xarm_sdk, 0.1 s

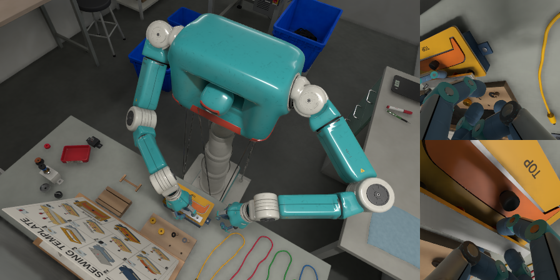R 427 66 905, -3 37 -93, 2 93 37, 0, tips 0 24 85, 18 0 123, 0 30 124, -18 0 123. L 402 205 967, 16 -44 -88, -30 83 -47, 0, tips 0 -23 85, 15 0 123, 0 -18 123, -15 0 124. Base. Camera 680 231 1855, -51 -22 -83, -49 87 8
right.set_servo_cartesian([426.9, 65.7, 904.5, 158.4, -2.1, 179.4])
right.set_gripper_position(0)
right.move_thumb(0.0, 23.6, 84.6)
right.move_index(17.9, 0.0, 123.0)
right.move_middle(0.0, 30.3, 123.6)
right.move_ring(-18.2, 0.0, 123.0)
left.set_servo_cartesian([402.4, 205.2, 967.1, -152.1, 0.2, -160.2])
left.set_gripper_position(0)
left.move_thumb(0.0, -23.4, 85.4)
left.move_index(14.7, 0.0, 123.3)
left.move_middle(0.0, -18.5, 123.3)
left.move_ring(-14.7, 0.0, 123.6)
base.move(0.0, 0.0, 0.0)

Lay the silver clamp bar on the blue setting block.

right.set_servo_cartesian([427.2, 65.3, 905.6, 158.5, -2.1, 179.4])
right.move_thumb(0.0, 23.7, 84.6)
right.move_index(17.8, 0.0, 123.1)
right.move_middle(0.0, 27.8, 122.6)
right.move_ring(-18.1, 0.0, 123.0)
left.set_servo_cartesian([403.1, 204.7, 966.9, -152.1, 0.1, -160.2])
left.move_thumb(0.0, -23.4, 84.8)
left.move_index(14.9, 0.0, 123.5)
left.move_middle(0.0, -18.3, 123.3)
left.move_ring(-14.4, 0.0, 123.5)
